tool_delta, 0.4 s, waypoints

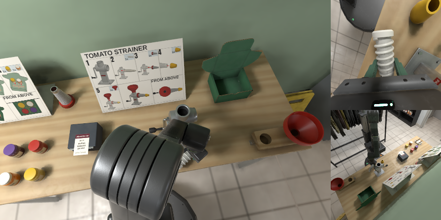R 82 807 176, 0 100 0, -64 0 77, 45. Base. Camera 844, -3 90 42, 100 3 0

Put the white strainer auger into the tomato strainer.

R434483425500500504490 B500500500
